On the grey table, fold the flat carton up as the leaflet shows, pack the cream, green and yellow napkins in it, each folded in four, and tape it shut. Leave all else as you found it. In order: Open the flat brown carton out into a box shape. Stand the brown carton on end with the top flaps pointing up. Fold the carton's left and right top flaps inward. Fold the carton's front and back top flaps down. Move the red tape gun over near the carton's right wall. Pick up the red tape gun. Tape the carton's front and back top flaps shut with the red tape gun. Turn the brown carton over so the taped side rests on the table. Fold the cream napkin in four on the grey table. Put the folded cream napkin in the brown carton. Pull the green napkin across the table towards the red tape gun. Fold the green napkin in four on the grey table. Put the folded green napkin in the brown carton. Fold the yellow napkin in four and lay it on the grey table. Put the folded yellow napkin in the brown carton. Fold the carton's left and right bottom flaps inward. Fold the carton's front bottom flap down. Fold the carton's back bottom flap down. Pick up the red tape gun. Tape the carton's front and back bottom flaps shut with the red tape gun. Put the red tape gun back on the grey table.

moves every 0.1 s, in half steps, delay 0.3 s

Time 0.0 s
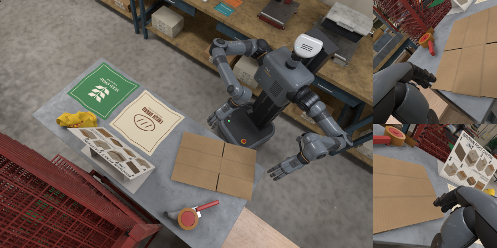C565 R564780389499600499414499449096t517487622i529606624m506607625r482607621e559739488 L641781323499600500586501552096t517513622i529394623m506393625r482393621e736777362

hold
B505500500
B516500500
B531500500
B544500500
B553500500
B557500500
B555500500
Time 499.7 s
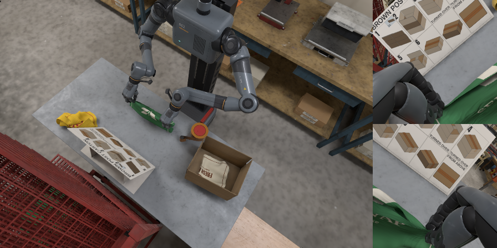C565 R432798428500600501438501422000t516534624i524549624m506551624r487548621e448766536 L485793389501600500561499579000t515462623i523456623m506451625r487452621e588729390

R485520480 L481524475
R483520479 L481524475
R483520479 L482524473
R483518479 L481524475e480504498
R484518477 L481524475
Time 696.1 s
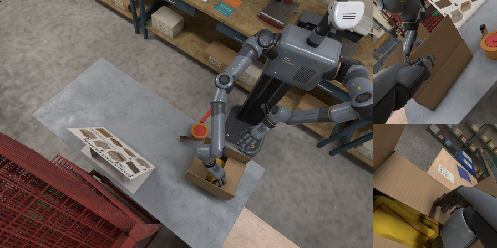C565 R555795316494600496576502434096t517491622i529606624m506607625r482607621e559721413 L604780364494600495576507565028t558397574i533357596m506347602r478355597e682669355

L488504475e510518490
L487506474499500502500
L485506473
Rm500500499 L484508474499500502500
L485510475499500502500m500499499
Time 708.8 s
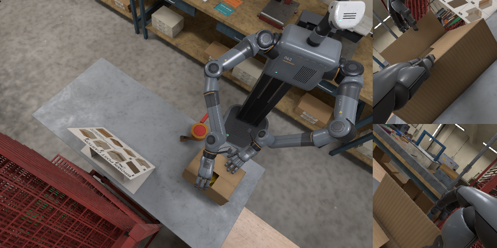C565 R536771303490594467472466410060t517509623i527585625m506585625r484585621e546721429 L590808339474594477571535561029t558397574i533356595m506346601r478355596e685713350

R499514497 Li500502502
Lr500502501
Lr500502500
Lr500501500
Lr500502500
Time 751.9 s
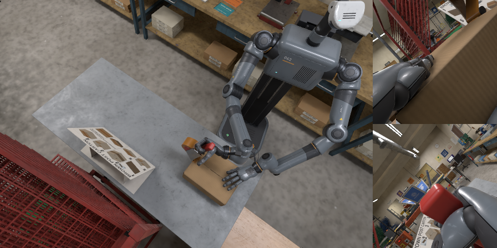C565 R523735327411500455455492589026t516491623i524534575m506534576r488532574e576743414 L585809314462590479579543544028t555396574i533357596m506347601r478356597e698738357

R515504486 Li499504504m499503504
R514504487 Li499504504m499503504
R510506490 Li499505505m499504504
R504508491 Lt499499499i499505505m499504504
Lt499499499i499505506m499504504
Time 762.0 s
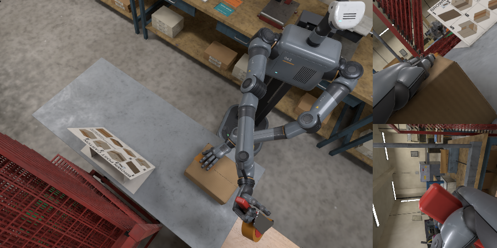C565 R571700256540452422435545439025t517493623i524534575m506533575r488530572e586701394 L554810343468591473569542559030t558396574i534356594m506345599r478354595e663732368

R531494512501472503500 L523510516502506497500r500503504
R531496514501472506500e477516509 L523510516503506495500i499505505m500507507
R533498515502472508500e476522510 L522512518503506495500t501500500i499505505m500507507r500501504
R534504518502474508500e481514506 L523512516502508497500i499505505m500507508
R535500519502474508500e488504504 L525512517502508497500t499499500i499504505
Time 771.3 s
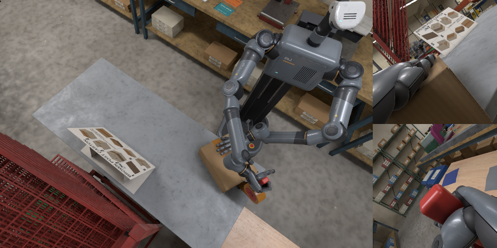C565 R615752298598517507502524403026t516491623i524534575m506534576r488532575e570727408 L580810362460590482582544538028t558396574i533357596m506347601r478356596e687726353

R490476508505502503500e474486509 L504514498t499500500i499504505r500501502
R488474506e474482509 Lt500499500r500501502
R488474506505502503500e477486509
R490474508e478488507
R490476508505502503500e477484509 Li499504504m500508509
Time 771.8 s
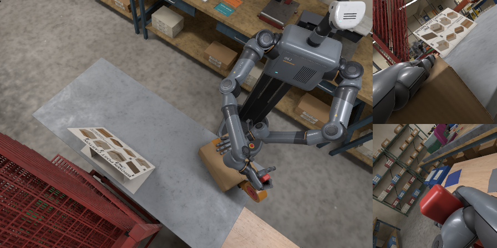C565 R614746300598517508504522403027t515491623i524534575m506534576r488532575e566726410 L580810362460590482582543537028t557397574i533357596m506347601r478355596e687726353

R490474508 Lt501500500
R486480513503502502500 Li499505504
R482486519499500502500 Li499504503
R477494526496500499500 Lt501500500i499503502m500507507
R476494527495502497500 Lt499500500i499503502m500506507
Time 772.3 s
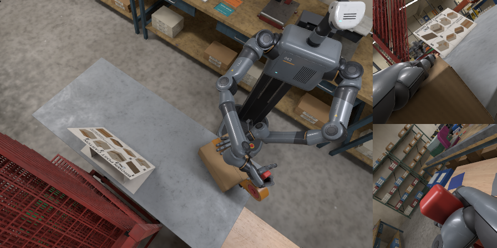C565 R613739302599515507504518402027t515491623i524534575m506534576r488532575e562725413 L580810362460590482582544537028t559397574i533357597m506347602r478356597e687726353

R475496529492502494500 Lt499500500i499502501m500506506
R475496533487502494500 Lt497499500i500501500m500507507
R472496537487502494500 Lt495498500i500501499
R472498537486500493500 Lt498499500i500500498
R473500535487500491500 Li500499497m500506506
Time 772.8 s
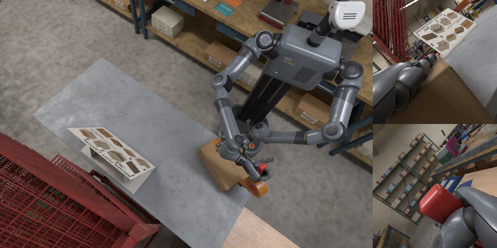C565 R608736309599508505505505400026t516491623i524534575m506534576r488532574e557732421 L580809362460590482582544537028t560397574i533357597m506348602r478356597e687726353

R477502530488500492500 Li500498496m500506505
R478504528487500494500 Li500498495m500506505
R478504528486502493500 Li500498495
R480504525492502494500 Li500498494m500510508r500501501
R485500519e489502519 Li499500500m500508506
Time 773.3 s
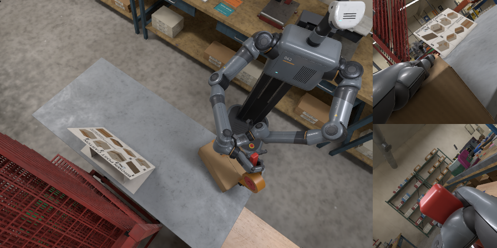C565 R603735319600500505505489401026t516492623i524534575m506534576r488531574e556741429 L580810362460590482582544537028t557396574i534356595m506347602r478355597e687726353

R486502517502498501500e486496517 Li499503505
R486504520500500500500e488500521 Lt501501501r500502502
R490506515 Lm500503504
Li500501502m500507508r500503503
R497504498 Li500500501m500503504
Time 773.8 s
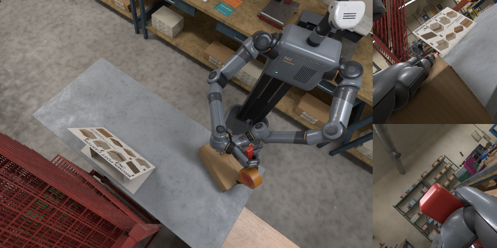C565 R599735325600497504504482402026t517492623i524534575m506534575r488531573e555744435 L580810362461590482582543537028t558396574i533356594m506347599r478355596e687726353

Li500501502m500505506
Li500502503r500503504
R494506501 L502506497503500492500m500506507
R492506509 L504494498504500491500t501500500i500502502m500507508
R490506515 L507484500i500501501
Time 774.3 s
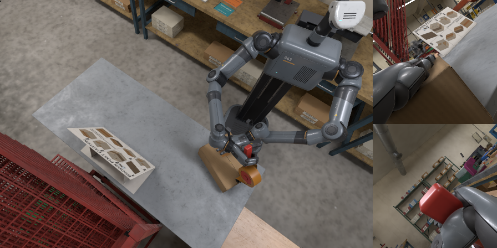C565 R599735326600497504504482402026t517492623i524534575m506534575r488531573e555744436 L580810362461590482582543537029t558397574i534356595m506346600r478355596e687726353

R489504519 L512478504t500500499m500507508e501468488
R487504523 L523478509503500495500t500500499r500500499
R486504524 L536484515t499500500m500501501r500498498
R487504525 L547490520502500497500m500495495
R487504525 L554496520m500493493
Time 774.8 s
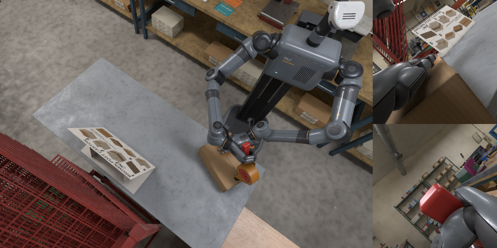C565 R596735330600497504504482402026t517492623i524534575m506534575r488531574e553745441 L583806363465592484584539538025t558397574i533357596m506354608r478358600e688719351

R485504526 L555502519502500497500e532492493
R485504526 L552506519e526490494
R485506526 L540508516
R486504524 L528514512
R484504523 L515516506
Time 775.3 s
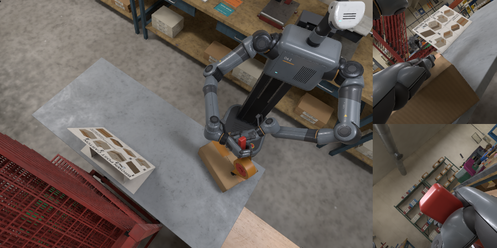C565 R592735337600497504504482402026t517492623i524534575m506534575r488531573e550745447 L597805368467593486585536539028t558397574i533357596m506347602r478356597e696716349

R484504523e504512522 L506516502
R485504526 L502516501
R485504526 L500514500m500499499r500499499
R483504525 L500514500r500499499
R484504523 Li500501501m500501500
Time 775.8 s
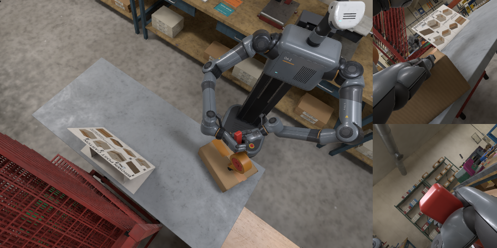C565 R588735344600497504504482402026t517492623i524534575m506534575r488531573e550747454 L601808370467593485585536538029t558397574i533357596m506346600r478355597e699719349

R490504515 L498510499r500501501
L498508499501500496500m500502502r500502502
Li500503504m500503503r500502501
R498504499 Li499504504m500505506r500502502
Li499504505m500503504r500504504
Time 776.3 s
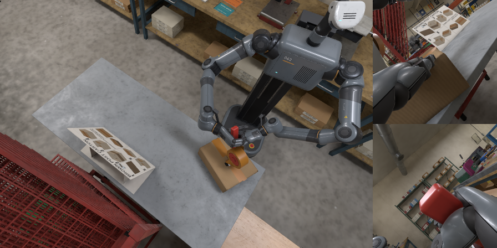C565 R586735349600497504504482402026t517492623i524534575m506534575r488531573e549747458 L601809370466593485584538538031t558397574i534355594m506344597r478353594e699721349

R495504504 L500508500m500503504r500503503
R492504512 Li499504505m500504505r500503503
R488504518 L500510500i499505505m500505506r500502502
R485504521
R484504523 L502512501i499505505m500505506
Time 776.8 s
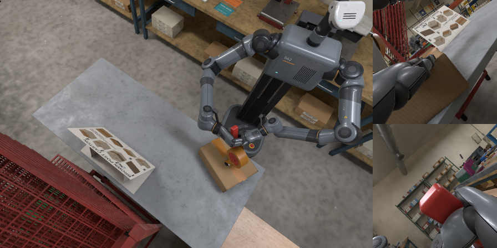C565 R585735349600497504504482402026t517492623i524534575m506534575r488531573e549747459 L601809370465592484584538538030t558397574i534356595m506345598r478355595e699721349

R484504523e507512522 Lm500506507r500502502
R483504525e510516521 Li499505506r500502503
R486504524e504506522 Lm500507508
R486504524e499498523 Lr500502504
R483504525e497496522 Li499506507m500507508r501504506
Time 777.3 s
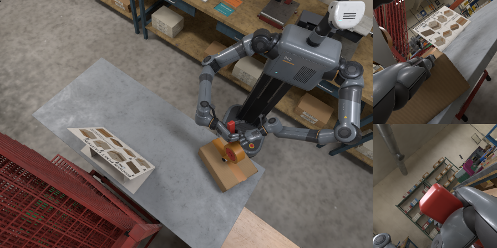C565 R581735356600497504503482402026t517492623i524534575m506534575r488531573e550749465 L601809370465592484584539538030t558397574i533356595m506345599r478355595e699721349

R483504525e497496522 Lm500507508r501505506
R484504523e497496522 Lr501507507
R484504523e498496520 Lm500507508r501507507
R483504525e505504521 Lm500507507r501504504
R483504525e512512518
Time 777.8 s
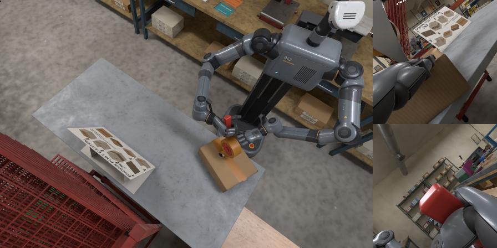C565 R578735363600497504504482402026t517492623i524534575m506534575r488531573e550748471 L600809370464592484584539538029t558397574i533357596m506347601r478356597e699721350

R484504523e510510517 Lm500506506r500503503
R484504523
R484504523
R485504519 Lm500507507
R487504515
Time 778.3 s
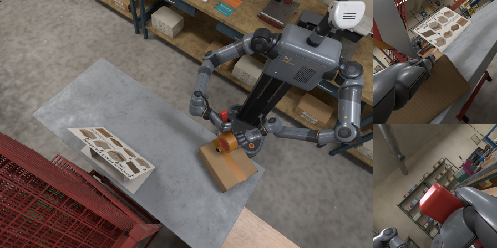C565 R574735370600497504504482402026t517492623i524534575m506534575r488531573e552750476 L600809370464592484584539538028t558397574i533358597m506347601r478356597e699721350

R489504512
R492504509 Lr500503503
R495504504 Li499504505
hold
Li499504504
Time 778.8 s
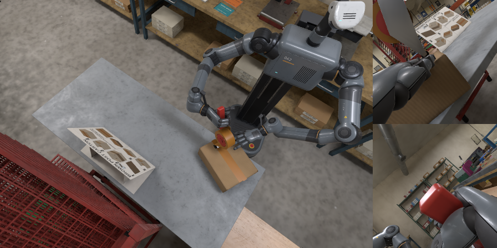C565 R571735374600497504504482402026t517492623i524534575m506534575r488531573e552750479 L600809370464592484584539538028t558397574i533358597m506347601r478356597e699721349

Li499506506
Li499506505
R499496494504502501500 Li499505504m500507508
R500484490506504499500
R501472481507508497500 Li499506506
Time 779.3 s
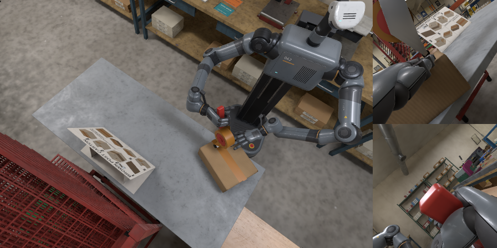C565 R571735375600497504504482402026t517492623i524534575m506534575r488531573e552750480 L600809370464592484584539538028t558397574i533357597m506347601r478356597e699721349

R505460475507510497500 Li499505506
R512456472507508500500
R516458470511504505500
R518462466513502506500
R517464465513502506500r500501496 Li499505505r500502503
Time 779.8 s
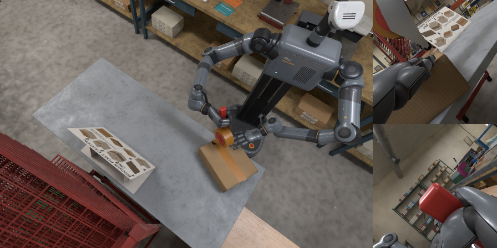C565 R572728369600495498498488401025t517493623i524534575m506533575r488530572e549747479 L600809370464592483584539538028t558397574i533358596m506347601r478356597e699721349

R518464466513502509500e470458480
R520462468513500509500e470454477
R517462468513500509500e474456475 Li499505506r500502502
R516462470513502509500e477456474 Lr501503503
R514466473510502510500e481460475
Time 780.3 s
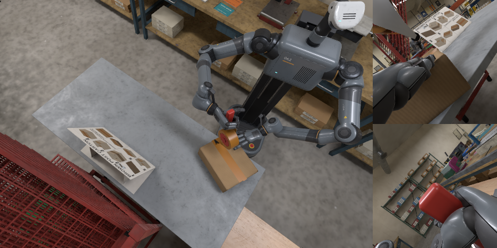C565 R577718360600502497497501400025t517493623i524534575m506533575r488530572e542737474 L600809370464592483584539538028t558397574i533358596m506347601r478356597e699721350

R512472479509500508500e485466480
R507478486508500506500
R504484491507500505500 Li499505505
R502490494
hold
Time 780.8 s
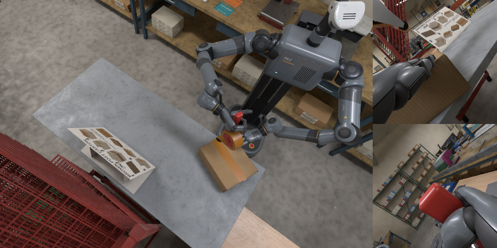C565 R581710354600508498497511401025t517493623i524534575m506533575r488530572e537727467 L600809370464592484584539538028t558397574i533357597m506347601r478356597e699721350

R498500499499502502500
hold
hold
Li499504505m500508507
hold
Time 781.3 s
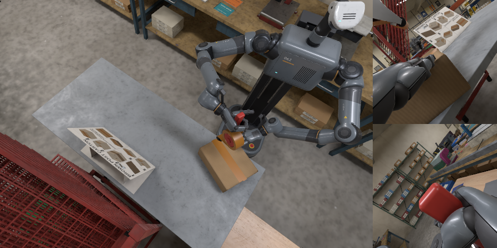C565 R581709353600509497496512401025t517493623i524534575m506533575r488530572e537726467 L600809370464592484584539538028t558397574i533358596m506347601r478356597e699721349

hold
R503500499 Lm500509509
Lm500507508
hold
Lm500508508
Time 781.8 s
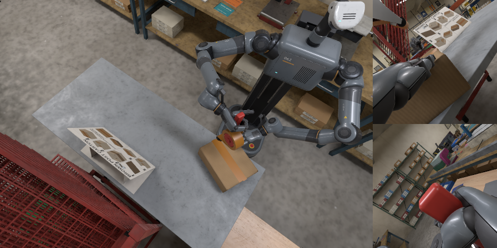C565 R581709353600509497496512401025t517493623i524534575m506533575r488530572e537726467 L600809370464592484584539538028t558397574i533357596m506347601r478356597e699721349

hold
L503508499i499504504m500508509
L504492501m500509509e495478494
L507470500i499504504e500462490
L514448497503496495500m500506506r500500501e511452488
L523434494502492497500i500498498m500500501r500498498e522450489
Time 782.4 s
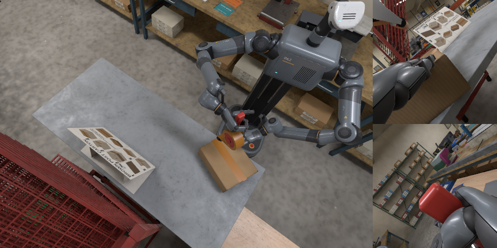C565 R582709353600509497496512401025t517493623i524534575m506533575r488530572e537726467 L600808370465592484584539538028t558397574i533358597m506348602r478356598e699721349

L536436486501490498500i500496496m500494494e536450491
L546444479501488498500m500493493e546450493
L553452476500488500500r500501500e556456497
L559458475498488499500r500501500e562462502
L560464473498486499500r500496495e561468506
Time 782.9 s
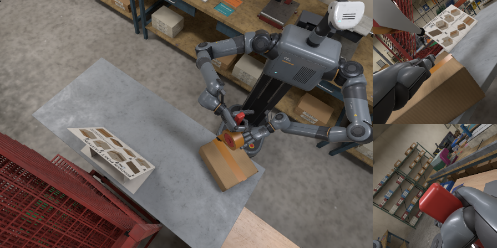C565 R581709353600509497496512401025t517493623i524534575m506533575r488530572e537726467 L607794368468593484582536544026t558397574i533358598m506351606r478358601e704709347

L563472473500484500500e560470508
L565476472500482500500e560470512
L565480472500484500500e571484520
L566482471501484498500e580492528
L565488472501486498500r500501500e572494533
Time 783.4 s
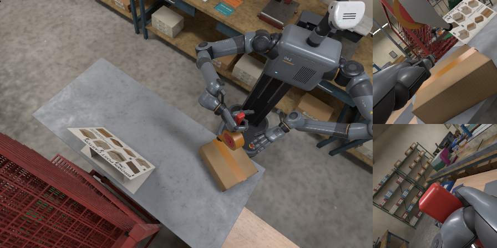C565 R581709353600509497496512401025t517493623i524534575m506533575r488530572e537726467 L625783360471593479575536556028t558397574i533357597m506347602r478359601e724698349

R502498501 L555492477500488500500r500497496e557490527
L541494482500492500500
L528496488498494499500
L519500494498496499500e521502512
L509500497500498500500e512504508
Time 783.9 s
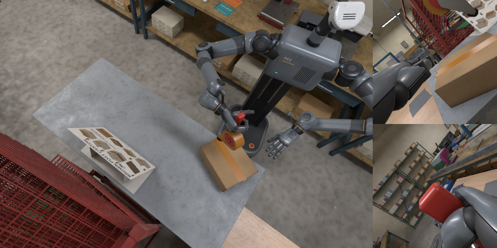C565 R582709353600509497496512401025t517493623i524534575m506533575r488530572e537726467 L641780353473593476568536564028t558397574i533357597m506347602r479359602e741695356

Le505502503
Lr500501500
Lr500497496
hold
hold
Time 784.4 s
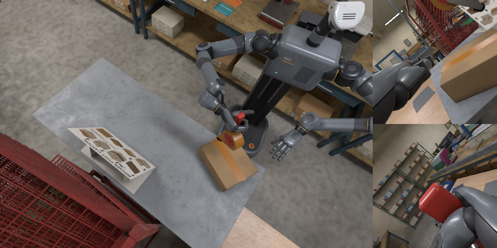C565 R581709353600509497496512401025t517493623i524534575m506533575r488530572e537726467 L643780352474593475567536566028t558397574i533357597m506347602r479359602e744695358

L499498502
hold
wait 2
B502500501
B512500508
Lr500501500 B526500519
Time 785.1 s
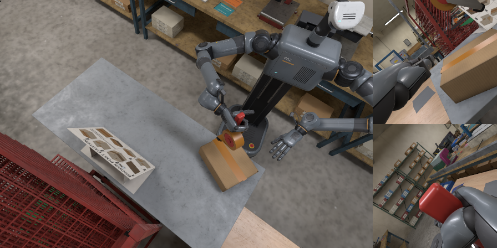C565 R581709353600509497496512401025t517493623i524534575m506533575r488530572e537726467 L643780352474593475567536565028t558397574i533357597m506347602r478359601e744695358

Lr500497496 B540501530
R497506483502498501500 B550502538
R500504486 B556502541
L502502497 B556502538
L505498503 B550502534
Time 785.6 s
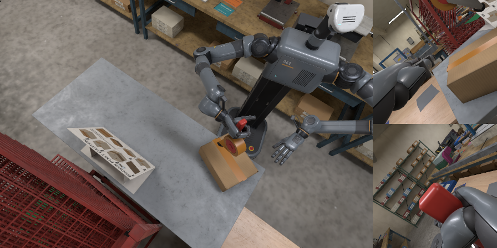C565 R583708338600509503502512401025t517493623i524534575m506533575r488530572e531726442 L645779340476593473562536569028t558397574i533357597m506347602r479360602e746695350

B541501528
L502496508 B527501518
R499494512 B512500507
hold
hold
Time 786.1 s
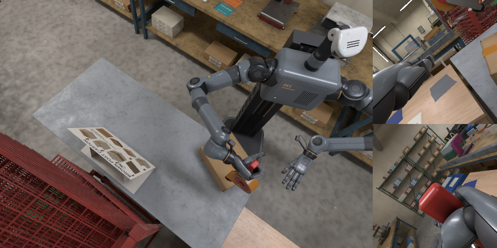C565 R591709301598509517516513402025t517493623i524534575m506533575r488530572e525726403 L652780312479594471553535577028t558397574i533357597m506347602r478359601e750695338

L500496507
hold
hold
hold
hold
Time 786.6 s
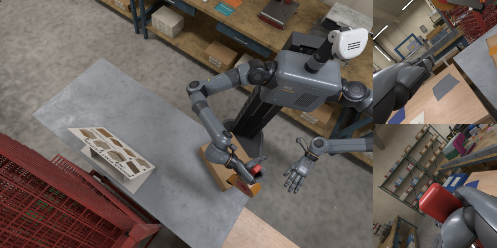C565 R591708302598509517516512402025t517493623i524534575m506533575r488530572e525726403 L652779312480593470552536577028t558397574i533357597m506347602r478359601e750695337

hold
R496506499497500505500
R490518490493502510500 Lr500501500
R481528485490504515500 Lr500497496
R477534484488504518500
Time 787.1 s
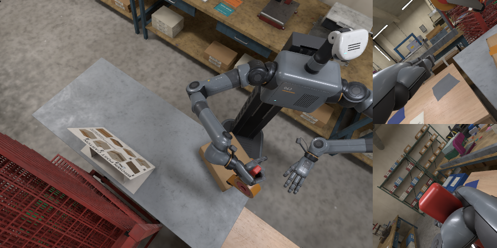C565 R591709301598509517516513402025t517493623i524534575m506533575r488530572e525726403 L652780312480593471552536577028t558397574i533357597m506347602r478359601e750695337

R477538484488504521500
R479538485488504521500
R479538485486504520500
R479540485488502518500
R477540484488504518500
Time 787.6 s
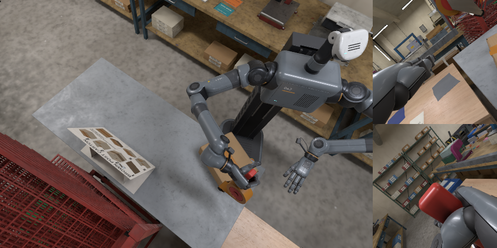C565 R586719296596525513512505401025t517493623i524534575m506533575r488530572e526727402 L652780312480593471552536577028t558397574i533357597m506347602r478359601e750695337

R477540484486504520500
R477542484486504520500
R477544484486504520500
R479544485488504521500e500500500
R477544487488504521500
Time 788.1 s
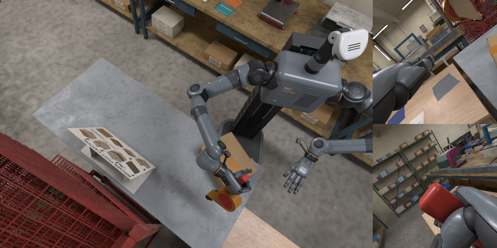C565 R579731292591540506509496401025t517493623i524534575m506533575r488530572e527730401 L652780312480593471552536577028t558397574i533357597m506347602r478359601e750695337

R477544487486504520500
R477546487486504520500 Lr500501500
R477546487485504521500 Lr500497496
R479548485485504521500
R479548485488504521500
